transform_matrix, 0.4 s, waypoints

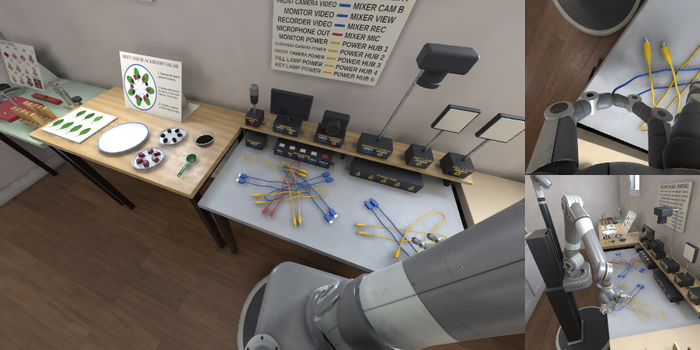R 261 -351 54, 9 4 -100, 87 48 10, 0, tips 0 -11 160, 30 124 157, 0 8 162, -30 124 157. Base. Head 16 52. Camera 13 177 700, 59 17 -79, 28 -96 0
matrix: -0.485 0.870 0.086 0.261 0.874 0.483 0.045 -0.351 -0.002 0.097 -0.995 0.054; gripper: 0.000; thumb: 0.000 -0.011 0.160; index: 0.030 0.124 0.157; middle: 0.000 0.008 0.162; ring: -0.030 0.124 0.157
base: 0.000 0.000 0.000
head: 0.281 0.906

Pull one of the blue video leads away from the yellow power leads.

matrix: -0.485 0.871 0.083 0.263 0.875 0.482 0.048 -0.349 0.002 0.096 -0.995 0.145; thumb: 0.000 0.012 0.141; index: 0.030 0.113 0.166; middle: 0.000 -0.026 0.132; ring: -0.030 0.113 0.166
head: 0.282 0.906
